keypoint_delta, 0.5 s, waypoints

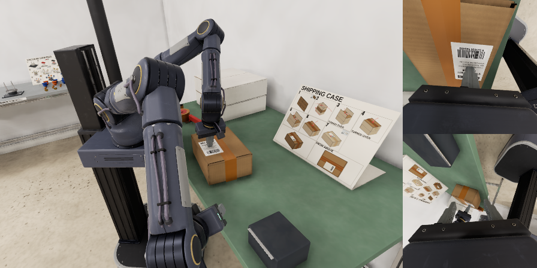R -23 455 408, 22 55 80, -88 47 -8, 66. L -10 502 831, -9 94 33, -96 0 -27, 0. Base. Camera 621, -4 48 88, 100 9 0

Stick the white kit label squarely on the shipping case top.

R493497486511509487507502498 L510496467496500497504500499 B500500500
